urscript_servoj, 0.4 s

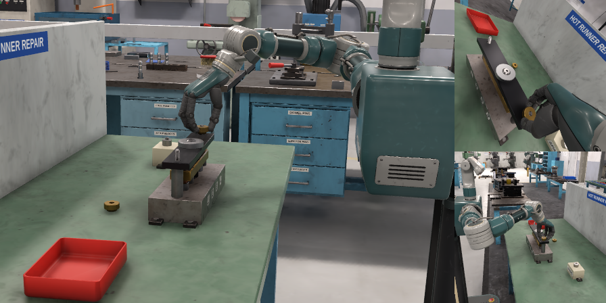R joints 129 79 -116 121 97 -61 10, 459 -238 145, -2 0 -100, 85 53 -1, 22, tips 17 29 124, 21 66 125, 4 68 125, -13 63 122, -27 65 109. Torso joints 575. Base. Camera 172 1201 450, 15 -96 -24, -99 -16 2
servoj([2.2554, 1.3817, -2.0317, 2.1142, 1.6844, -1.0681, 0.1790])
rq_move(195)
set_thumb([0.017, 0.029, 0.124])
set_index([0.021, 0.066, 0.125])
set_middle([0.004, 0.068, 0.125])
set_ring([-0.013, 0.063, 0.122])
set_little([-0.027, 0.065, 0.109])
set_torso([0.575])
set_base([0.000, 0.000, 0.0000])

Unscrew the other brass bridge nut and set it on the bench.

servoj([2.1881, 1.3504, -1.9696, 1.9579, 2.0064, -1.1034, -0.3850])
rq_move(234)
set_thumb([0.014, 0.047, 0.118])
set_index([0.021, 0.056, 0.122])
set_middle([0.005, 0.063, 0.123])
set_ring([-0.013, 0.064, 0.122])
set_little([-0.027, 0.066, 0.109])
set_base([0.000, 0.000, 0.0004])
